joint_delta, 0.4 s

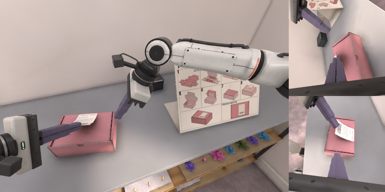R joints 93 20 -89 89 105 -64 -27, 469 72 147, -2 49 -87, 100 5 1, 0. L joints 109 92 -130 142 37 -26 -25, 437 213 132, 71 -47 -53, -61 -4 -79, 0. Torso joints 302. Base. Camera 155 -4 500, 76 -3 -65, -4 -100 0

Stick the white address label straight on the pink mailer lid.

R477301502251492504447500 L473499460500371522587500 B500500500
